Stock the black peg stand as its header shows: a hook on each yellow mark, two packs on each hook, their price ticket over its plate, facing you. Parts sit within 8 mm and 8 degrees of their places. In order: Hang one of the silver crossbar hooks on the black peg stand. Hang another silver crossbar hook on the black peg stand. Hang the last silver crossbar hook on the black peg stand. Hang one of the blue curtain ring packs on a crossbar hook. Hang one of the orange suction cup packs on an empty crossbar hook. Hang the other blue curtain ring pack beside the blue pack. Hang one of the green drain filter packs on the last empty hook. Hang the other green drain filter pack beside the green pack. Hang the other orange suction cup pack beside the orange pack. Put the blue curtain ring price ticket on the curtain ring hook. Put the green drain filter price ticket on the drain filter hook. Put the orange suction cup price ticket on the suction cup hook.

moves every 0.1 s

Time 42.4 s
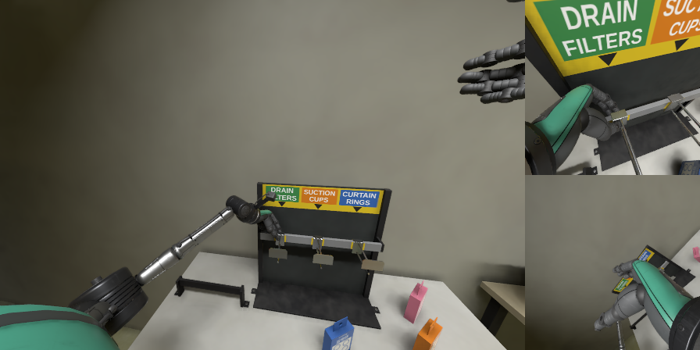C517 R563476306422500562560530575096t515488623i521606624m504606625r487607622l472604602e618540223 L513600393552585492486499401012t515468624i524442626m506441625r490458556l478458551e426582314 E530516

L500501498510494499500t500501500i500499500m500499500
L499499497512493498500t500502500i499498500m500498500
L494490495511494498500t500501500i500497500m500498500e484500492
L487481493506496498500t500502500i500497500m500497500
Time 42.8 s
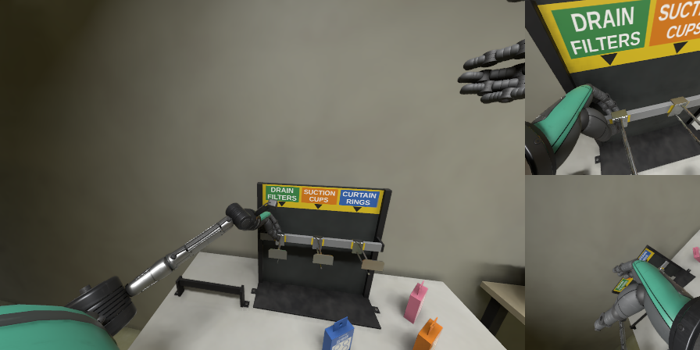C517 R563476306422500562560530575096t515488623i521606624m504606625r487607622l472604602e618540223 L512599392554584508494513401017t514471624i523439626m506439626r490458556l478458551e421584310 E530516

L476477485501499494500t500503500i500493500m500494500r500500503l501502502
L468482475498501490500t501502500i500494499m500495499r500501504l500501503
L467497471496502488500i500496500r500503504l501502506e449474472
L472511471496503488500r500501505l500500504
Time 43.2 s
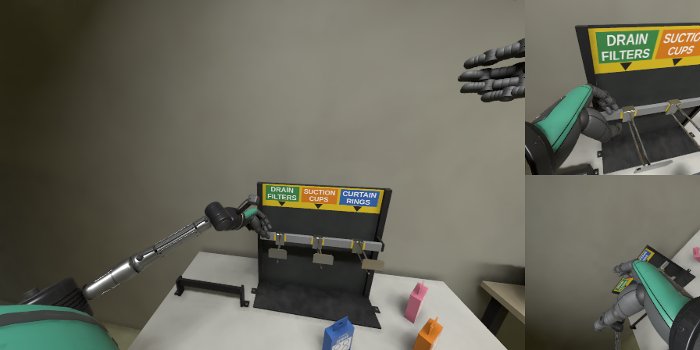C517 R563476306422500562560530575096t515488623i521606624m504606625r487607622l472604602e618540223 L501592384563578508496514401025t515473624i524433625m506434625r490459560l478460554e405577303 E530516

L477522471495503488500i500501500l500501502
L482532470495503487500r500500504l500500502
L486540469495503486500r500501503
L493547469494503485500r500500502
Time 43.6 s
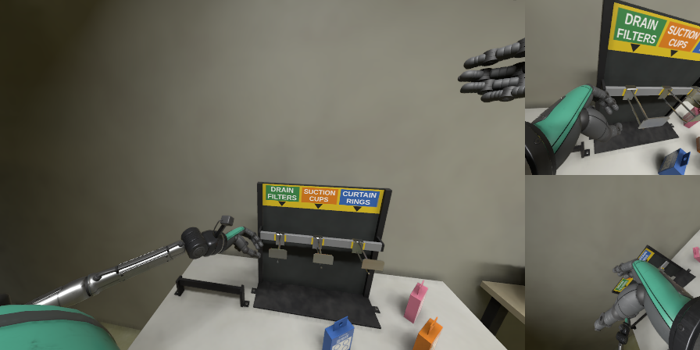C517 R563476306422500562560530575096t515488623i521606624m504606625r487607622l472604602e618540223 L494603372576565501494509401025t515473624i524434625m506434625r490460564l478460558e393573290 E530516

L501550470494503484500r500500502l500500501
L511550471495503484500
L518546474495502485500
L520537480496502488500l501500501
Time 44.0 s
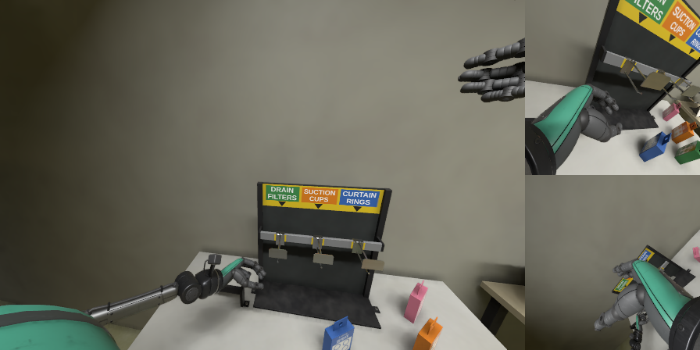C517 R563476306422500562560530575096t515488623i521606624m504606625r487607622l472604602e618540223 L498622360588547494492503400025t515473624i524434625m506434625r490460566l478460558e393577285 E530516

L518527486497501491500
L512516492498501495500l501501501
L508509494498501497500
hold
